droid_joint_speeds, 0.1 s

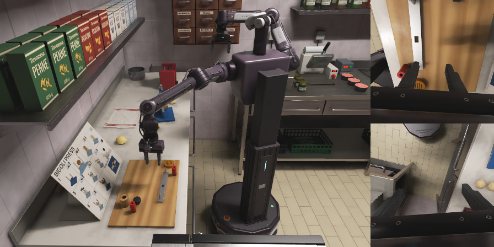R joints 149 -9 -118 72 -77 67 164, 438 73 430, 0 0 -100, 0 100 0, 110. L joints 70 141 -119 51 -65 39 -21, -256 700 146, 1 0 -100, 43 90 1, 49. Torso joints 829. Base. Camera -1294 823 973, 83 -23 -51, -28 -96 -2

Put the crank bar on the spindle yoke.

[-0.01, 0.00, 0.00, 0.00, 0.00, 0.00, 0.00, 0.00, 0.52, 0.06, -0.26, -0.43, -0.08, -0.17, -0.24, 0.56, 0.002, 0.000, 0.000, 0.00]
